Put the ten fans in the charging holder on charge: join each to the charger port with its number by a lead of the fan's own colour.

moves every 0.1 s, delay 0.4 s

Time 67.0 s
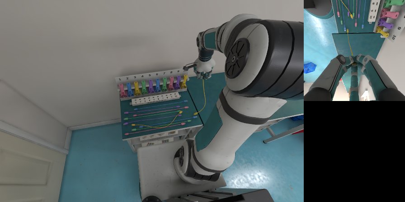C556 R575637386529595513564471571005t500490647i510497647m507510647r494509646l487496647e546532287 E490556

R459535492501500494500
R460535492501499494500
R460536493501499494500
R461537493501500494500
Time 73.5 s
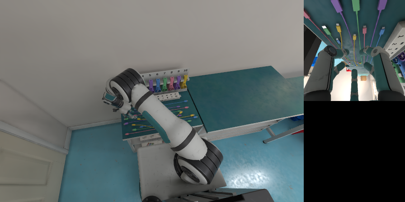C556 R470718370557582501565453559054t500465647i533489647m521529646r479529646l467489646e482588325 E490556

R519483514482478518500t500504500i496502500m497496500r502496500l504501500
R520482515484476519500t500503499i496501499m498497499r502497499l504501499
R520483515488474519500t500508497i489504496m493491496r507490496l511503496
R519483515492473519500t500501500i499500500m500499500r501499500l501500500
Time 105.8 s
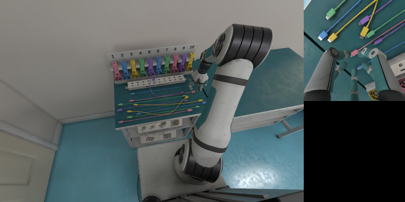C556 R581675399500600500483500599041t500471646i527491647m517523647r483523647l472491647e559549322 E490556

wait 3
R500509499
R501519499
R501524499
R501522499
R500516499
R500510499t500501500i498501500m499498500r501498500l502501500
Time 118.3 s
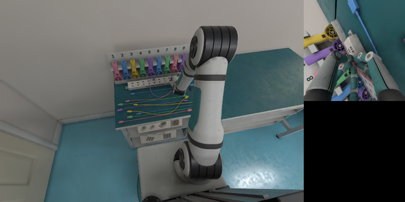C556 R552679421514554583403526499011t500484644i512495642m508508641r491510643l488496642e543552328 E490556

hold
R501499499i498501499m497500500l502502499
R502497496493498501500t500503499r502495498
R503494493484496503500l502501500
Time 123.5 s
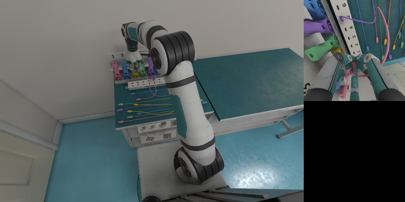C556 R473649414501600499413501452009t500486645i510496643m506508643r493511645l489497644e516556326 E490556

R502517500
R502505500t500515491i485505489m489486488r511482486l518505488
Rt500513492i487505491m491488490r510484488l515504490
hold
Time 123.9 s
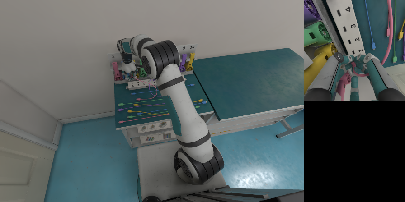C556 R465670414501600499412501452008t500486645i509497643m506508643r494511645l489497644e510566332 E490556

hold
hold
hold
R502499499
hold
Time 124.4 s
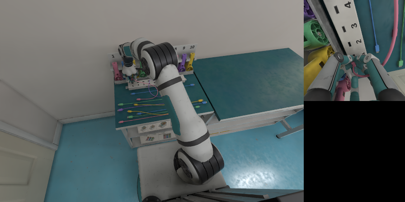C556 R465675415501600500412501452008t500486646i510496643m506508643r493511645l489497644e509568333 E490556

R502498499
hold
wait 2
R501501499500500501500
R501504499
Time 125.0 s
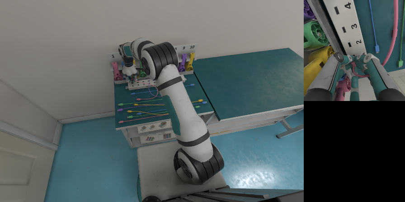C556 R466674415501600500412501452008t500486646i510496643m506508643r493511645l489497644e509568333 E490556

R502506499
R501506499
R501506499t500514492i485505490m490487489r511483487l517505489
R501507499t500516490i483506488m488485487r513481485l519506487
R502507499t500518489i480507485m487483485r514479482l522506484
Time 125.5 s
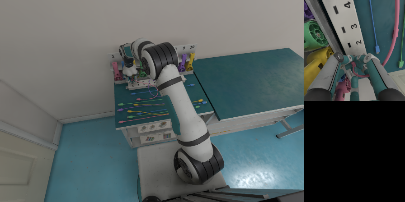C556 R466676415500600500412500452008t500486645i510496643m506508643r493511645l489497644e509568334 E490556

R502507498t500519488i479507484m486482484r515478481l523507483
R501508498
R501508499
R501507499
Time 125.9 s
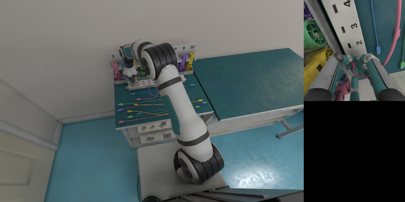C556 R465677415500600500412500452008t500486645i510497643m506508643r494511645l489497644e509569335 E490556

R502506499
R502507499
R501508499
hold
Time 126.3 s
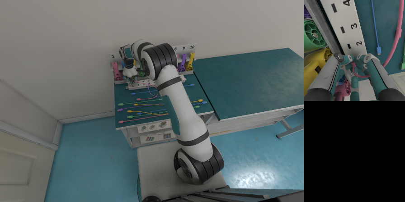C556 R465678415500600500412500452008t500486645i509497643m506508643r494511645l489497644e509569335 E490556

hold
hold
R502508499
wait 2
R501504499
R501501499m486482483r515477481
R501500499t500513492i486505490m491488489r510483487l516504489
Rt500501498i500500499m500500499r501496497l501500498
R502499499t500492501i511497503m506510503r494506501l490496502
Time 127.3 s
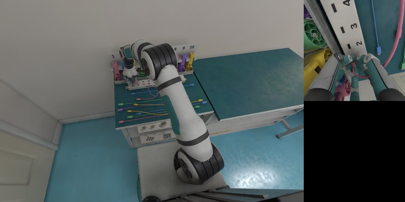C556 R465678415500600500412500452008t500486645i509497643m506508643r494511645l489497644e509569335 E490556

Rt500491501i512496504m507511504r493507502l489496503
R501497499t500491501m507511503r492508502l488496503
R501492499t500498501i504499502m503504502r496504502l496498502
R501484499t500497500i504499500m502503500r497503500l496499500
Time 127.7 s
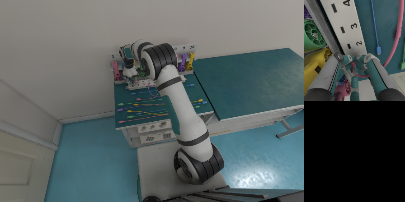C556 R466678415500600500412500452009t500485645i510497643m507508643r493511645l489497644e509569334 E490556

R501476499t500495500i506498500m503504500r497504500l495498500
R501467498t500495500
R501460496
R502453495l496499501
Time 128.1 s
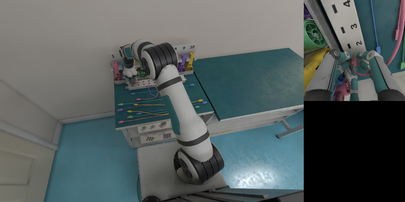C556 R466677415500600500412500452031t500476646i521493647m514519647r486519647l478493646e509568334 E490556

R502451494
R502458493l499500500
R502469493l501500500
R502483496l501500500
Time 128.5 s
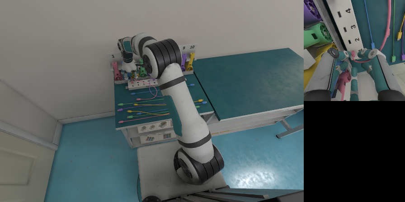C556 R466664414500600500412500452040t500472647i526491647m516523647r483522647l474491646e511562330 E490556

hold
R501499499
hold
hold
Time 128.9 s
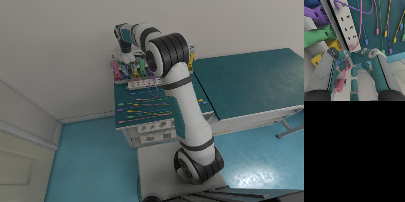C556 R466646411500600500412500452041t500472647i527491647m517523647r483523647l472491647e514556325 E490556

hold
hold
R499500493500509500500
R496500487500520500500
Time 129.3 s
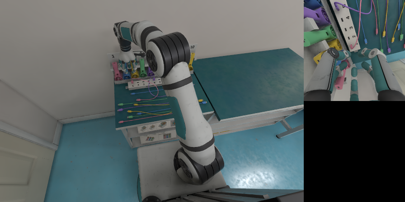C556 R466644411500600500412500452041t500472647i527491647m517523647r483523647l473491647e514555324 E490556

R492500480500529500500
R490500476500535500500
R490500474499538500500
R490500474499539500500
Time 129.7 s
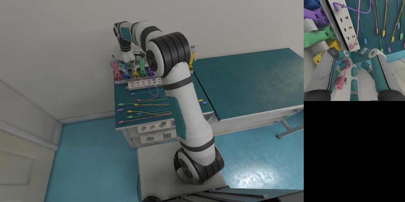C556 R466645410500600500410500457041t500472647i527491647m517523647r483523647l473491647e514555323 E490556

R490501473500539499500
R490501473500539499500
R489500474500539500500
R489501474500539500500
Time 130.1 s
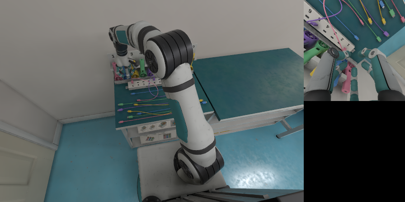C556 R462645400500600500400500506041t500471647i527491647m517523647r483523647l473491647e513551318 E490556

R490503473500539500500
R490508472500538500500
R490520473500536500500
R490535475500531501500
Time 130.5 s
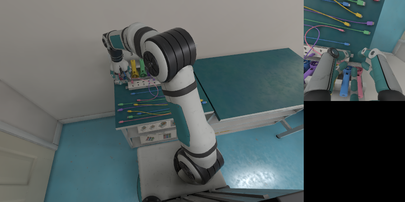C556 R456646389501600500421501561041t500472647i527491647m517523647r483523647l473491647e513547312 E490556

R493547481500519501500
R496550488500507500500
R499541493
R500528496
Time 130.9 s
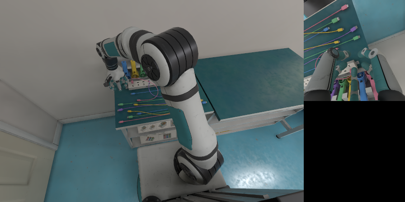C556 R451651378501600500467501594041t500472647i527491647m517523647r483523647l473491647e511545308 E490556

R501513497501500501500
R501503498
hold
hold
